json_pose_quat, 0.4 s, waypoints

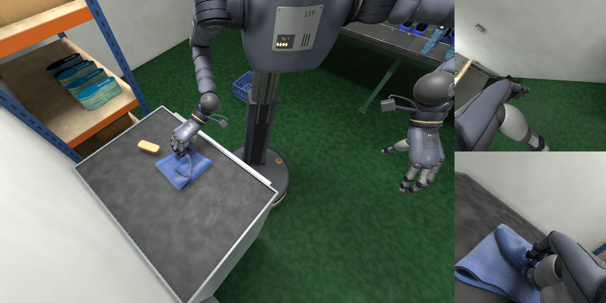R 269 -384 38, 28 -29 -92, 62 -67 40, 5, tips 16 35 124, 22 55 126, 3 55 126, -13 56 122, -29 57 110. L 470 249 202, 0 0 -100, -100 0 0, 96, tips 15 12 123, 21 -106 124, 4 -106 125, -13 -107 122, -28 -104 102. Camera 714 -218 727, -54 1 -84, 5 100 -3
{"right": {"position": [0.269, -0.384, 0.038], "rotation": [0.190, 0.911, 0.359, 0.076], "gripper": 0.005, "thumb": [0.016, 0.035, 0.124], "index": [0.022, 0.055, 0.126], "middle": [0.003, 0.055, 0.126], "ring": [-0.013, 0.056, 0.122], "little": [-0.029, 0.057, 0.110]}, "left": {"position": [0.470, 0.249, 0.202], "rotation": [0.000, 0.707, -0.707, 0.000], "gripper": 0.096, "thumb": [0.015, 0.012, 0.123], "index": [0.021, -0.106, 0.124], "middle": [0.004, -0.106, 0.125], "ring": [-0.013, -0.107, 0.122], "little": [-0.028, -0.104, 0.102]}}

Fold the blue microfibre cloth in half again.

{"right": {"gripper": 0.028, "thumb": [0.015, 0.026, 0.124], "index": [0.021, 0.068, 0.125], "middle": [0.004, 0.068, 0.125], "ring": [-0.012, 0.067, 0.121], "little": [-0.028, 0.069, 0.110]}}
